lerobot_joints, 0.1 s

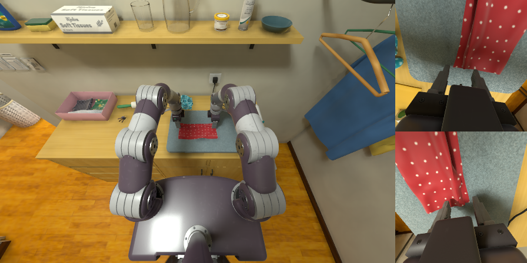R joints -10 52 18 69 -1 41 -80, 548 -108 946, 1 -1 -100, 100 1 1, 54. L joints -7 52 17 70 0 40 -83, 548 129 947, 0 0 -100, -100 0 0, 54. Torso joints 811. Base. Head 0 57. Camera 14 0 1673, 54 0 -84, 0 -100 0
{"right_j1.pos": -9.6, "right_j2.pos": 52.4, "right_j3.pos": 17.8, "right_j4.pos": 68.7, "right_j5.pos": -0.7, "right_j6.pos": 40.6, "right_j7.pos": -80.3, "right_grip.pos": 57, "left_j1.pos": -7.0, "left_j2.pos": 52.2, "left_j3.pos": 17.4, "left_j4.pos": 69.8, "left_j5.pos": 0.3, "left_j6.pos": 40.3, "left_j7.pos": -83.5, "left_grip.pos": 57, "t1.pos": 811.1, "forward.pos": 0.0, "left.pos": 0.0, "turn_left.pos": 0.0, "pan.pos": 0.1, "tilt.pos": 57.3}

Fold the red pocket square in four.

{"right_j1.pos": -9.8, "right_j2.pos": 53.5, "right_j3.pos": 17.2, "right_j4.pos": 67.5, "right_j5.pos": -0.7, "right_j6.pos": 41.4, "right_j7.pos": -80.2, "right_grip.pos": 57, "left_j1.pos": -7.4, "left_j2.pos": 53.1, "left_j3.pos": 16.9, "left_j4.pos": 68.8, "left_j5.pos": 0.3, "left_j6.pos": 40.9, "left_j7.pos": -83.0, "left_grip.pos": 57, "t1.pos": 811.1, "forward.pos": 0.0, "left.pos": -0.3, "turn_left.pos": 0.0, "pan.pos": 0.1, "tilt.pos": 57.3}
